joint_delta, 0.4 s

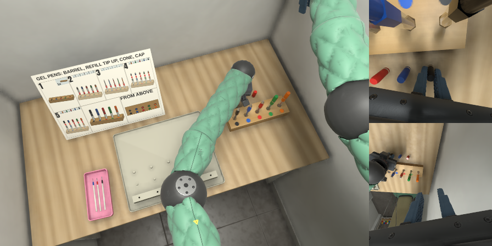R joints 108 -13 115 46 51 100 -46, 993 -385 413, -30 -8 -95, 28 -96 -1, 30. L joints 80 -2 -101 50 89 -75 -150, 939 -170 29, 0 0 -100, 38 92 0, 14. Torso joints 724. Base. Camera 534 220 1068, 34 -14 -93, -38 -92 0

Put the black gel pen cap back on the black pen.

R500500500500500499500500 L511502492508512500504486 T501 B500500500
